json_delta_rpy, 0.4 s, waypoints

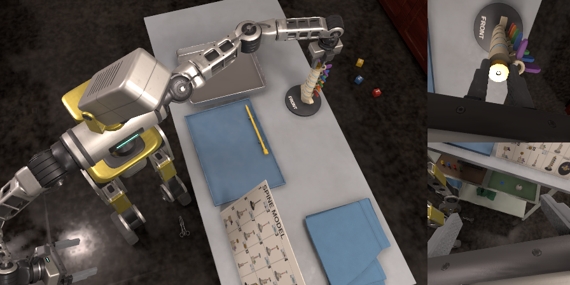R 283 -286 317, 18 78 -60, 95 3 32, 110. L 193 770 268, 0 1 -100, 36 93 0, 24. Base. Camera 646 -107 1477, -33 27 -91, 62 79 1

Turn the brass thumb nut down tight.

{"right": {"position": {"x": -0.7, "y": -0.8, "z": -0.4}, "rotation": {"roll": 0.1, "pitch": 0.0, "yaw": 0.0}}, "left": {"position": {"x": 0.3, "y": -1.8, "z": 0.0}, "rotation": {"roll": -0.5, "pitch": 0.1, "yaw": -52.6}, "grip": 0.00}, "base": {"forward": 0.0, "left": -0.1, "turn_left": 0.0}}
